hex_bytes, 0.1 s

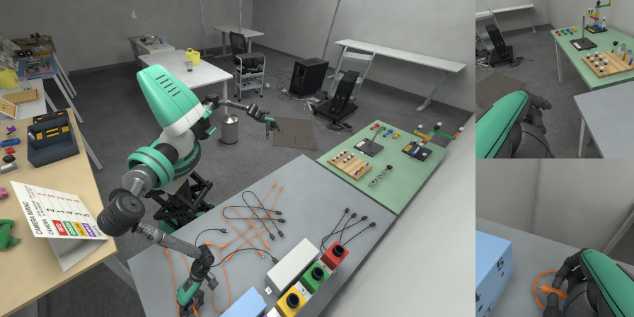R -142 930 163, 21 92 -33, -84 -1 -54, 1, tips 19 35 106, 19 55 108, 6 45 62, -10 43 56, -22 41 51. L 254 756 1071, 33 87 -37, -75 1 -66, 72, tips 15 12 123, 15 -106 124, 6 -43 75, -10 -40 66, -21 -39 60. Base. Camera 1748, 2 68 74, 100 -2 0

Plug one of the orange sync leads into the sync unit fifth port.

8647F28177FD8147FEFF47FC8117FA8027F47FA8007FD81080080080080080080080080080080080080041D800800800800800800800800800800800800800800800800800800
